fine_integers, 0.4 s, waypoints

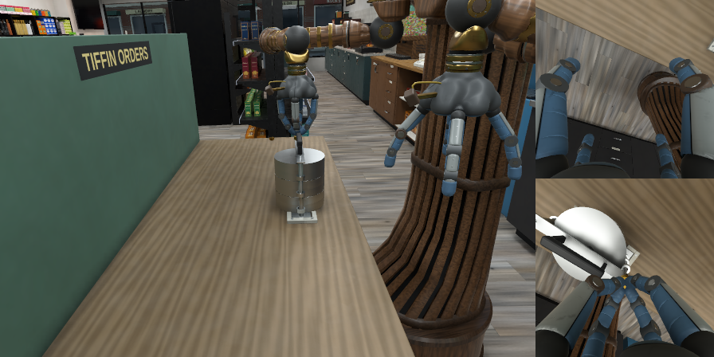R 511 -22 228, 0 0 -100, -41 -91 0, 6, tips 0 -13 179, 13 0 179, 0 13 180, -13 0 179. L 377 539 278, 0 0 -100, 79 -61 0, 195, tips 0 110 179, 110 0 179, 0 -110 179, -110 0 179. Base. Camera 863 1109 537, -19 -91 -38, -97 23 -5
51071,-2158,22844,-30707,6625,2,591,0,-1255,17905,1311,-20,17927,24,1297,17968,-1279,12,17934,37709,53876,27771,28154,13916,-40,19540,0,10975,17883,10978,0,17881,-1,-10977,17882,-10982,2,17880,0,0,0

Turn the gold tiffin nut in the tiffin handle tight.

51026,-2259,22050,-30837,6121,-3,387,0,-1169,17842,1247,-33,17941,23,1171,17915,-1157,20,17921,37714,53877,27767,28162,13921,-40,19540,0,10975,17883,10978,0,17881,-1,-10977,17882,-10984,2,17879,-3,2,3
